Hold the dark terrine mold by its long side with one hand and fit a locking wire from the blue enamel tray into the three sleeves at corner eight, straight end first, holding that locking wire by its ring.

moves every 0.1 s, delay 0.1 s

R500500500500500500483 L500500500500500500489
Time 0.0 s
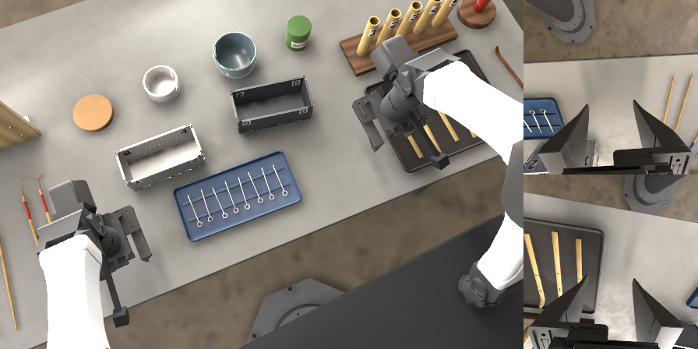C574 R568716328501600502412502453075 L434715262500600501410500457075

R498497501503500500500 L500495503504502500500
R496493504508500500468 L501488507510506499478
R492490504512501499500 L507481513515511498500
R488489502515501499484 L516475520520517496488
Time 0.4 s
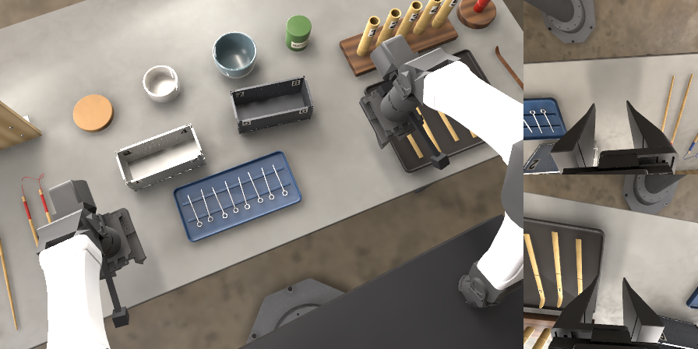C574 R568716328501600502412502453041 L434714262500600502409501458053

R481488500517501499500 L523469531524521496500
R476489499518501500500 L527468541526523496500
R472491497518502501500 L536471550526525495500
R469493495518503501500 L542474555525526494500
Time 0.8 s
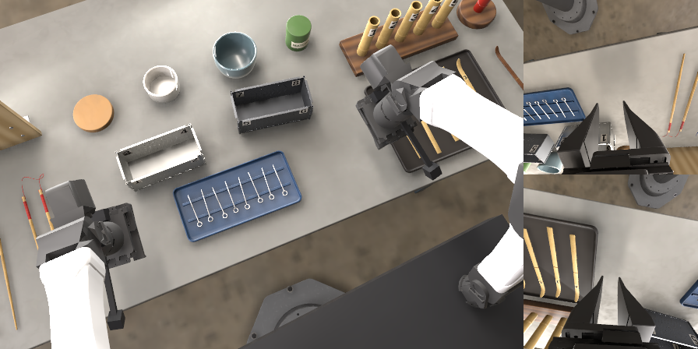C574 R563714326502599513413509452025 L438707268505598519404510474041

R465493494518504502500 L548480560524526493500
R462492493519505504500 L552486566523526492500
R459492492519505505500 L555489571523525492500
R457492490518506506500 L558493573523525492500
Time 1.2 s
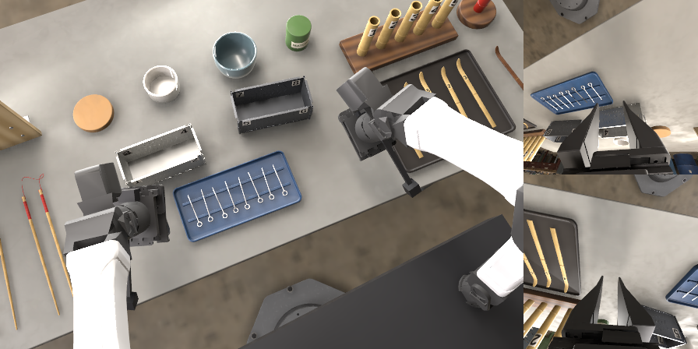C574 R554714322502597525413514452025 L451703280517593533402518498041

R456494489517506507500 L560496572521524493500
R456497488516506507500 L561495571522524493500
R456501487515506507500 L562491574523524493500
R454503487515506507500 L563490575524524493500
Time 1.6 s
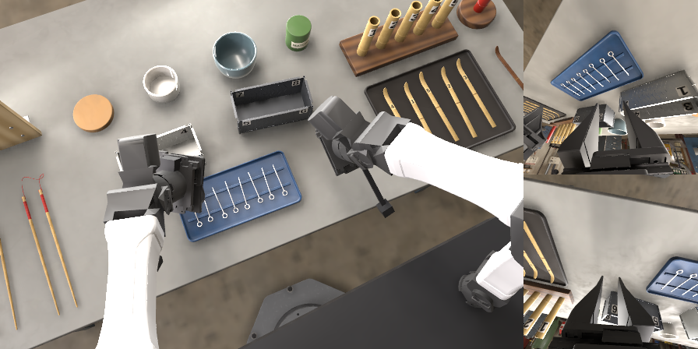C574 R541713317498593537412516455025 L468702298530585542405522523041

R452504489515506508500 L562491574524524494500
R451504489514506509500 L562493571523524494500
R452505490513506509500 L561495567523524494500
R454504490513506510500 L559496564522525494500
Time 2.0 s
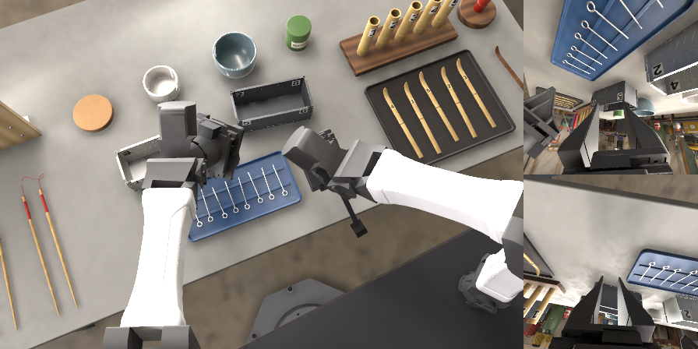C574 R530713312493589546411515457025 L482700315542576549412521543041

R458505491513506511500 L555498559522525494500
R463507490512506511500 L552499555522525494500
R467509491511506511500 L548501548522525494500
R472510491510505511500 L544503540522525494500
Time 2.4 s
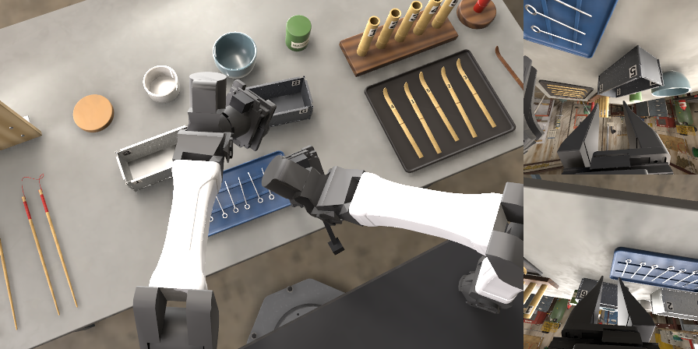C574 R518714306487583555409512460025 L499699334557563553426513565041

R476505493510505512500 L537503534522525494500
R478495495511505515500 L528503529522524494500
R480489498510504516500 L519506522521522495500
R483487501509504516500 L512509514517520495500
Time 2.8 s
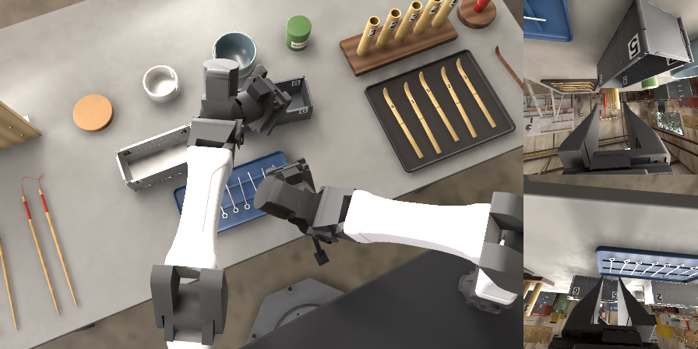C574 R512716303481577561407506463025 L507700343570551550440504580041

R486486503508503514500 L507514507512516496500
hold
R490485503
hold
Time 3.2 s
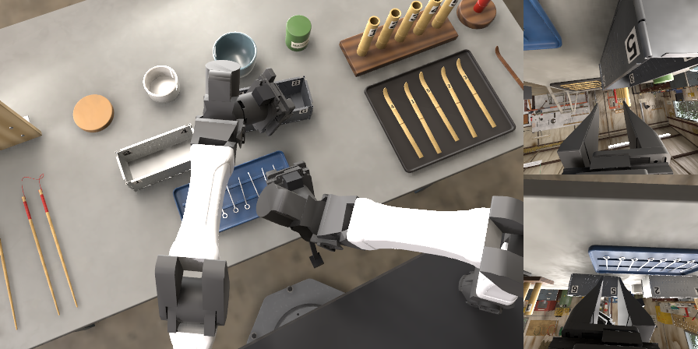C574 R510715303476572565407501465025 L510703344578545544451499587041

hold
hold
hold
R497493499502501504500 L497504507
R501507502500500500500 L499513509504503498500
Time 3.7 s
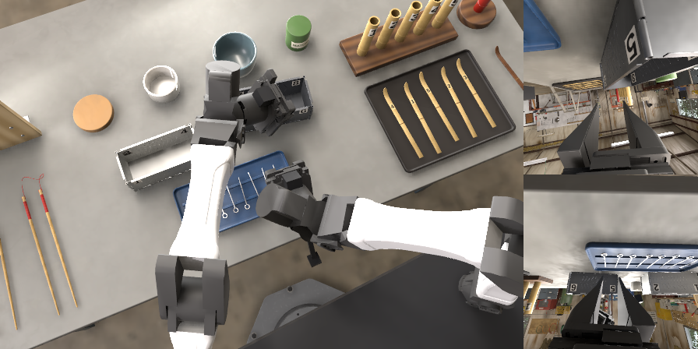C574 R509715304475571566406500465025 L510702344579544543453498588041

R505522506498498496500 L501524511504505496500
R507530507498498495500 L507539508501505496500
R508536507498497494500 L510552502498504496500
R509536506 L510552499496502498500
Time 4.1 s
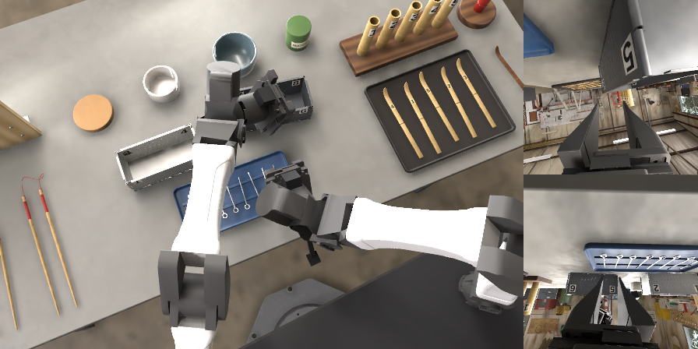C574 R509717305476571566406501465025 L512706345581542542455497589041

R507529504 L508543499
L506532499
hold
hold
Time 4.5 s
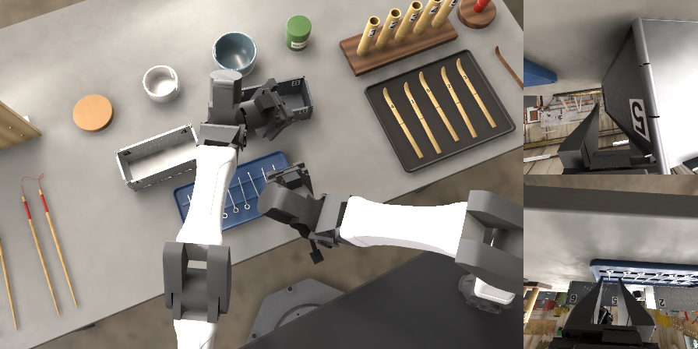C574 R511723306478573565407504464025 L513715345581542540456499590041

hold
hold
R503511501 L504519497
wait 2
R504511500499498497500 L502509499499500500478
R504512500499497495500 L500500501500500500473
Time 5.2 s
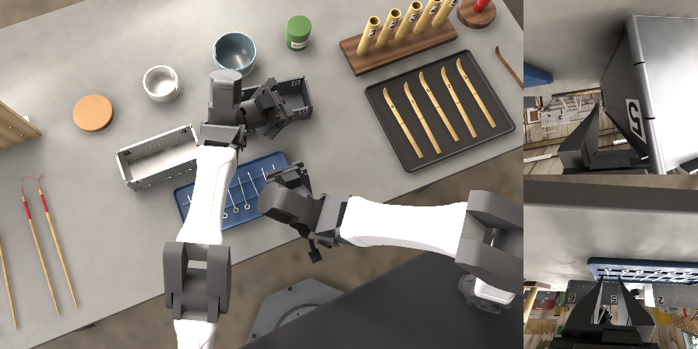C574 R510723306477572565407503463025 L513714346581542541456498590041

R505516500499497494500 L499498501
R506519499498497494500 L499498501501500500490
R507521499498498494500
R506520499498498494500
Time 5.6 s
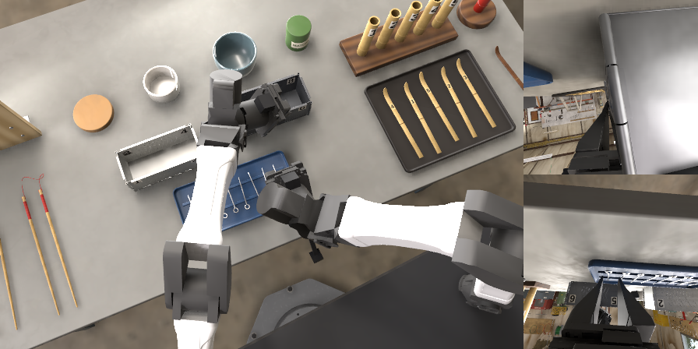C574 R511724306478573565408505462025 L513714346581541541456497590009

R505517499
hold
hold
L500499500500500500503
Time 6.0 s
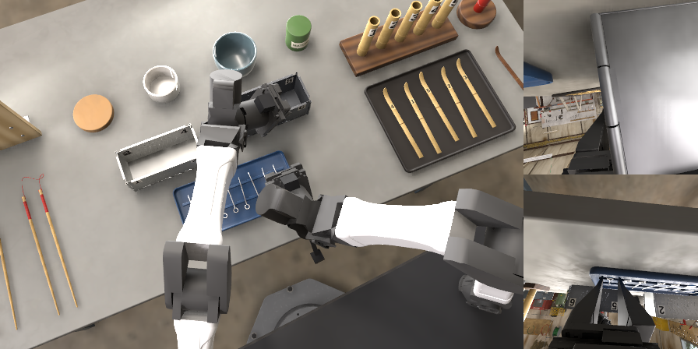C574 R512726306479574564408507462025 L512714346581541541456497590009

R504512500498499497483 L500499500500500500491
hold
hold
hold
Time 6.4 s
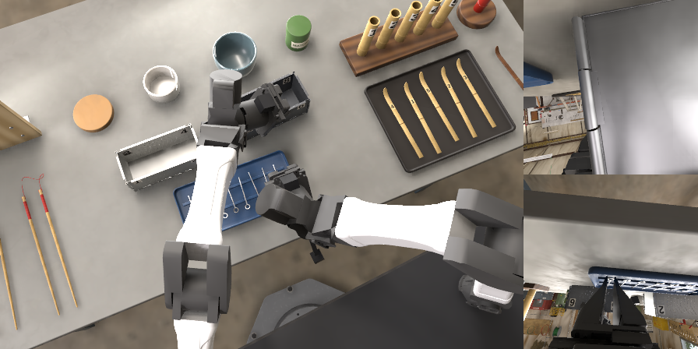C574 R511726306479574564408507461011 L512714346581541541456497590004

hold
R505512499498499497497
R504510500499499497500
R500497501500499501500
R495482503501499505500
R492470504503499508500
R490461505504499510500
R490461505
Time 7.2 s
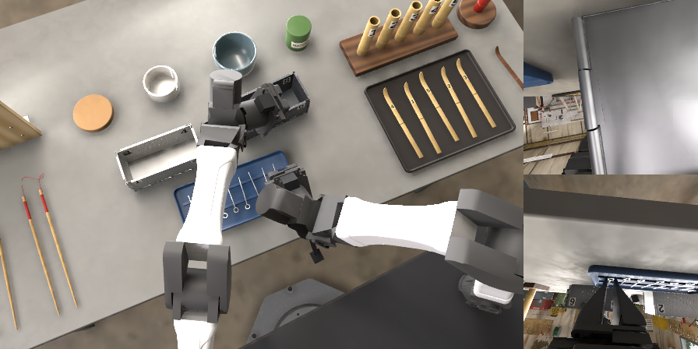C574 R511725306478573565408506462010 L512714346581541541456497590004

hold
hold
hold
R500481502496502505500 L504487495501502500500
R501471503492505508500 L507477490502505499500
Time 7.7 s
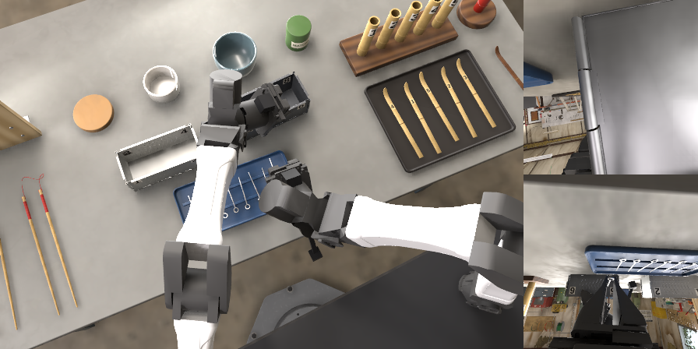C574 R509718307473570566408501462010 L512714346581541541456497590004

R505461505487509512500 L510475484502508499500
R507452508483513515500 L512475479502511499500
R508449509480515516500 L514475474501513498500
R511453508478516515500 L515476472501514498500
